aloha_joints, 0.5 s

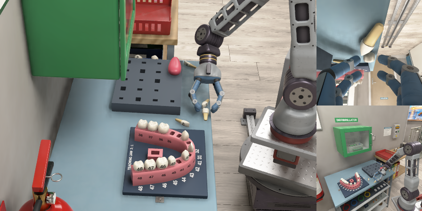R joints 80 6 137 58 66 131, 563 -267 34, 73 28 -62, -36 93 0, 33, tips 18 -24 146, 18 25 146, -18 24 146, -18 -24 147. Torso joints 166. Base. Camera 1925 143 1100, -73 -32 -60, -41 91 3
[1.390, 0.098, 2.388, 1.004, 1.152, 2.280, 0.27, 0.018, -0.024, 0.146, 0.018, 0.025, 0.146, -0.018, 0.024, 0.146, -0.018, -0.024, 0.147, 0.166, 0.000, 0.000, 0.000]

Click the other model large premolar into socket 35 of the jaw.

[1.377, 0.108, 2.399, 1.020, 1.135, 2.266, 0.06, 0.018, -0.017, 0.146, 0.018, 0.015, 0.146, -0.018, 0.015, 0.145, -0.018, -0.014, 0.146, 0.166, 0.000, 0.000, 0.000]
